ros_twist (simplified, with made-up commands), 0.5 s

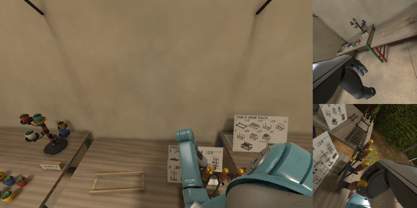R 244 -450 1076, 17 9 -98, -87 -45 -19, 21, tips 16 28 125, 21 64 125, 4 64 125. L 95 420 983, 0 0 -100, -100 0 0, 49, tips 15 -15 124, 21 -79 126, 4 -79 125. Base. Head -41 33. Camera 80 -58 1705, 64 -55 -54, -65 -76 0

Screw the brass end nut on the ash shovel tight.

right_twist: {linear: {x: 0.000, y: 0.000, z: 0.000}, angular: {x: 0.00, y: 0.00, z: 0.00}}
right_gripper: {position: 0.036}
right_thumb: {thumb_x: 0.000, thumb_y: -0.017, thumb_z: 0.001}
right_index: {index_x: 0.001, index_y: 0.018, index_z: 0.001}
right_middle: {middle_x: 0.000, middle_y: 0.017, middle_z: 0.001}
left_twist: {linear: {x: 0.000, y: 0.000, z: 0.000}, angular: {x: 0.00, y: 0.00, z: 0.00}}
left_gripper: {position: 0.049}
left_thumb: {thumb_x: 0.000, thumb_y: 0.000, thumb_z: 0.000}
left_index: {index_x: 0.000, index_y: 0.000, index_z: 0.000}
left_middle: {middle_x: 0.000, middle_y: 0.000, middle_z: 0.000}
cmd_vel: {linear: {x: 0.000, y: 0.000}, angular: {z: 0.000}}
head: {pan: 0.00, tilt: 0.00}
